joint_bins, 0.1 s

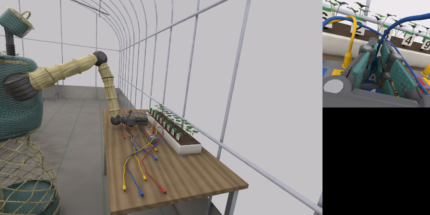R joints 118 -8 -18 115 -148 -75 15, 803 -458 73, 82 -58 0, -58 -82 -1, 10. Torso joints 566. Base. Camera -38 -1442 498, 70 68 -23, 71 -69 10

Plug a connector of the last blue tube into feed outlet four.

128 128 128 128 128 128 128 13 128 128 128 128
